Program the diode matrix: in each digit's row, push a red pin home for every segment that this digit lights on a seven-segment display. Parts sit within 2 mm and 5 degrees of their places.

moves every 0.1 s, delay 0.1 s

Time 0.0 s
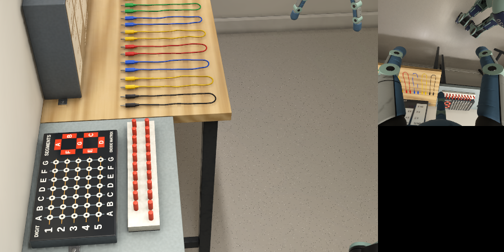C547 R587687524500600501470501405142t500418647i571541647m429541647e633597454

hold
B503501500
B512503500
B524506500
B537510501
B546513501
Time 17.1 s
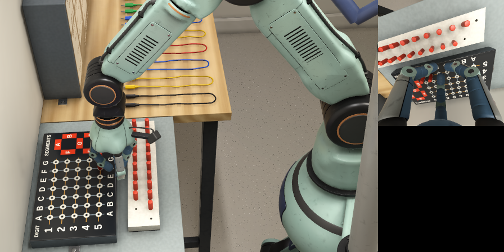C547 R469738444500600501435500424017t500483646i514508646m485508646e527614446

R535508470
R529508475
R520507483
R511504490
R505502496
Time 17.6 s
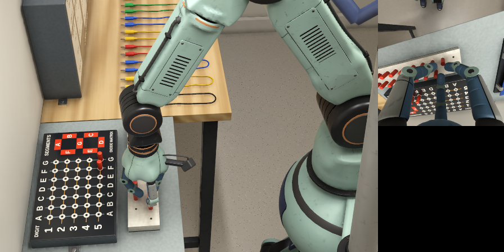C547 R484742431500600500435500424018t500483647i514508646m485508647e534609440

R502501499
hold
Ri501501501
R499502500t500506500i497498501m504498500
R500509500
R500515499t500506500i495497500m505498500
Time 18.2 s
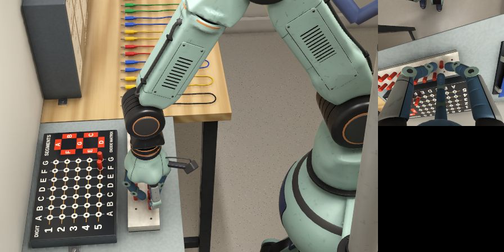C547 R485743430500600500435500424017t500483647i515508647m485508647e534609439

R500512499t500502499
R500505500t500506497i493496496m507496496
R500501501t500510495i488493493m512493493
R500500500t500512494i485492491m515491491
R500492500t500513493i484491490m515491490
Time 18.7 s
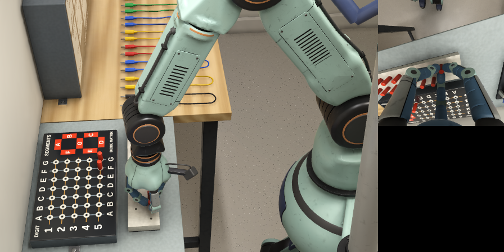C547 R485748430500600500435500424006t500490646i510506646m490506646e530611439

R500484500m516491490
R498480501m515491490
R494480503
R482484508
R469489513
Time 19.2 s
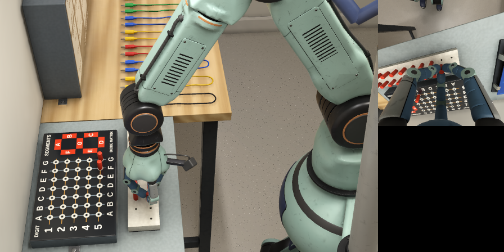C547 R484740431500600500435500424005t500490646i510505646m490506646e536608440

R462496517
R461502519
R461507518
R463509517
R472508513
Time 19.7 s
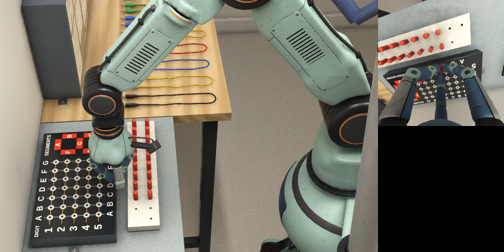C547 R465738440501600500435500424005t500490646i510505646m490506646e526615443

R482506508
R492503504
hold
hold
hold
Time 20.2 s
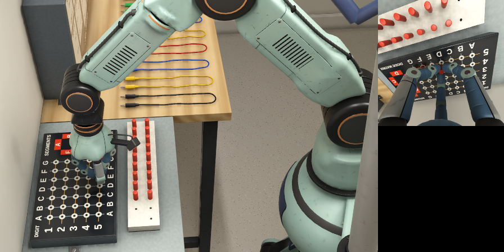C547 R456741444500600500435500424005t500490646i510505646m490506646e520620444

R499502500
R499504500
R500506500
R500508500
R500511500
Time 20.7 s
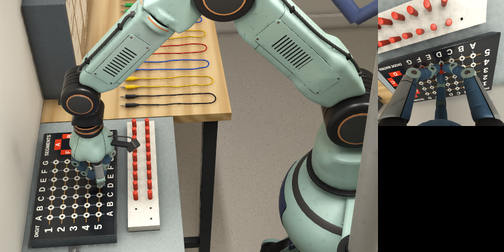C547 R456742444500600500435500424005t500490646i510505646m490506646e519621444

R500514500
R500513500i484492490m516490490
R500511500
R500505500t500514493i482490489m517490489
R500499500t500515492i481489488m519489488
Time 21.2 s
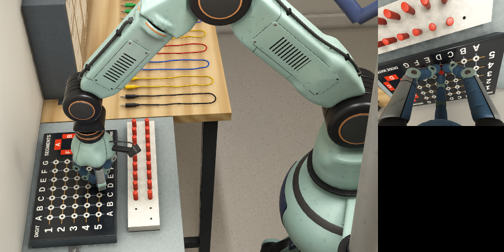C547 R456746444500600500435500424004t500491645i510505645m491505645e517623444

R499499500t500516491i480489486m520489486
Ri480489486m519489487
Rt500515491i480490487
Rt500514492i481490488m518489488
Rt500511494i486492491m513492491
Rt500504498i495497497m505497497
